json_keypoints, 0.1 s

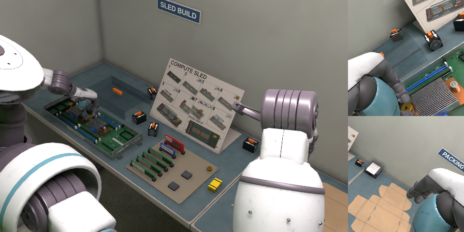R 429 -545 531, 0 0 -100, 100 0 0, 119, tips 21 -14 152, 30 130 154, 6 130 155. L 602 457 60, 1 0 -100, -100 0 -1, 6, tips 19 -40 153, 24 -76 155, 9 -56 92. Base. Camera -206 -756 1133, 60 52 -60, 67 -75 2
{"right": {"points": [429.0, -545.2, 651.0, 359.3, -545.5, 531.2, 498.3, -545.5, 530.9], "thumb": [21.3, -13.6, 151.9], "index": [29.9, 129.6, 153.6], "middle": [5.8, 130.3, 154.5]}, "left": {"points": [601.4, 456.8, 180.2, 589.3, 457.1, 60.1, 614.8, 457.1, 60.2], "thumb": [19.3, -39.9, 152.9], "index": [24.5, -76.0, 155.2], "middle": [9.0, -55.6, 91.5]}, "base": [0.0, 0.0, 0.000]}

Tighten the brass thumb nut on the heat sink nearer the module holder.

{"right": {"points": [429.4, -544.8, 651.0, 359.6, -545.1, 531.2, 498.6, -545.1, 530.9], "thumb": [21.2, -13.5, 151.9], "index": [30.0, 129.5, 153.6]}, "left": {"points": [601.5, 457.1, 179.0, 592.1, 457.4, 59.0, 612.1, 457.5, 59.1], "thumb": [16.2, -52.4, 149.9], "index": [29.7, -64.0, 151.2], "middle": [9.0, -55.7, 91.2]}}
